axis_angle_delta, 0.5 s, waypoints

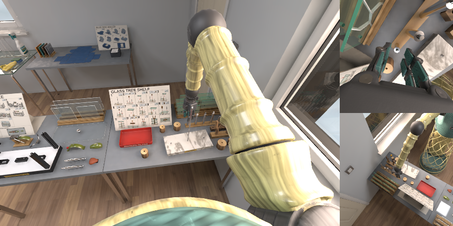R 784 -450 97, 0 1 -100, -99 -12 0, 36. Base. Head -23 45. Camera 126 -32 894, 65 -27 -71, -38 -92 0

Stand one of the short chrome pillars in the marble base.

position: -0.1 -0.2 -5.9; rotation: -0.72 0.68 -0.13 0.5; gripper: 3.5
head: 0.1 0.0
